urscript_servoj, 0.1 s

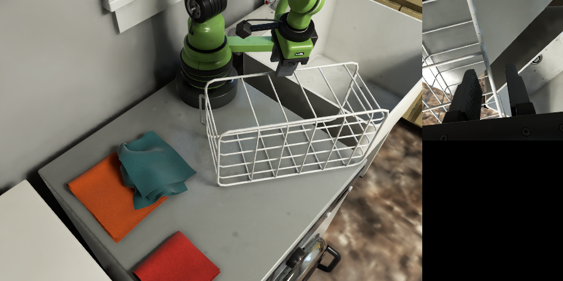R joints -42 16 115 -15 69 102, 164 165 226, -17 -7 -98, -97 -15 18, 31. Camera 787 1 752, -62 1 -79, 2 100 0
servoj([-0.7382, 0.2872, 2.0078, -0.2534, 1.2036, 1.7758])
rq_move(170)

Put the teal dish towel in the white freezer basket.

servoj([-0.7469, 0.2604, 2.1087, -0.1953, 1.0314, 1.8283])
